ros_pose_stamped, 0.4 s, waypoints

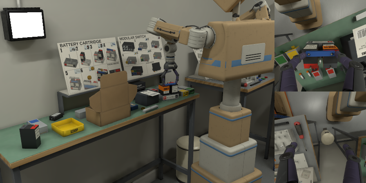R 341 -377 177, 0 0 -100, 0 100 0, 126, tips 0 -74 146, 0 74 147. L 384 168 121, 0 0 -100, 14 99 0, 79, tips 0 49 146, 0 -47 147. Base. Camera -1066 1302 602, 82 -49 -28, -52 -85 -2
right_pose: {position: {x: 0.3411, y: -0.3772, z: 0.1771}, orientation: {x: 0.000, y: -1.000, z: -0.001, w: 0.001}}
right_gripper: {position: 0.1261}
right_thumb: {thumb_x: 0.0000, thumb_y: -0.0744, thumb_z: 0.1461}
right_index: {index_x: 0.0000, index_y: 0.0736, index_z: 0.1467}
left_pose: {position: {x: 0.3842, y: 0.1682, z: 0.1211}, orientation: {x: -0.069, y: -0.998, z: 0.001, w: 0.000}}
left_gripper: {position: 0.0791}
left_thumb: {thumb_x: 0.0000, thumb_y: 0.0487, thumb_z: 0.1464}
left_index: {index_x: 0.0000, index_y: -0.0470, index_z: 0.1465}
base: {forward: 0.0000, left: 0.0000, turn_left: 0.000}

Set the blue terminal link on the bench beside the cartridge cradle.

right_pose: {position: {x: 0.3412, y: -0.3770, z: 0.1771}, orientation: {x: 0.000, y: -1.000, z: -0.001, w: 0.001}}
left_pose: {position: {x: 0.3847, y: 0.1682, z: 0.1309}, orientation: {x: -0.068, y: -0.998, z: 0.001, w: 0.000}}
left_gripper: {position: 0.0643}
left_thumb: {thumb_x: 0.0000, thumb_y: 0.0395, thumb_z: 0.1462}
left_index: {index_x: 0.0000, index_y: -0.0319, index_z: 0.1456}
base: {forward: 0.0000, left: -0.0001, turn_left: 0.000}
